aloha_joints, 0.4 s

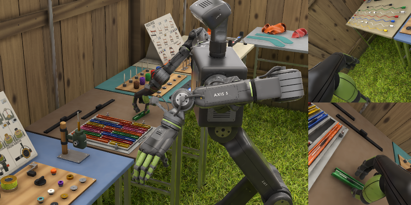R joints 69 99 -108 136 21 -61 99, 301 -418 832, 0 0 -100, 83 -56 0, 28, tips 15 26 124, 23 68 125, 6 68 125, -10 41 66, -22 39 59. L joints 48 129 -50 127 81 -55 58, 288 528 1059, 1 0 -100, -76 -65 0, 96, tips 15 12 123, 21 -106 124, 4 -106 125, -13 -107 122, -28 -104 102. Torso joints 410. Base. Camera 340 1672 1753, -5 -92 -39, -100 4 1
[0.838, 2.246, -0.880, 2.210, 1.417, -0.961, 1.016, 1.00, 0.015, 0.012, 0.123, 0.021, -0.106, 0.124, 0.004, -0.106, 0.125, -0.013, -0.107, 0.122, -0.028, -0.104, 0.102, 1.211, 1.722, -1.882, 2.371, 0.359, -1.061, 1.723, 0.29, 0.015, 0.026, 0.124, 0.023, 0.068, 0.125, 0.006, 0.068, 0.125, -0.010, 0.041, 0.066, -0.022, 0.039, 0.059, 0.410, 0.000, 0.000, 0.000]

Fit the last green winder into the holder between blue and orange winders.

[0.838, 2.246, -0.880, 2.210, 1.418, -0.961, 1.015, 1.00, 0.015, 0.012, 0.123, 0.021, -0.106, 0.124, 0.004, -0.106, 0.125, -0.013, -0.107, 0.122, -0.028, -0.104, 0.102, 1.193, 1.699, -1.907, 2.351, 0.313, -1.049, 1.769, 0.29, 0.015, 0.025, 0.124, 0.023, 0.068, 0.125, 0.006, 0.068, 0.125, -0.010, 0.041, 0.066, -0.021, 0.039, 0.059, 0.410, 0.000, 0.000, 0.000]
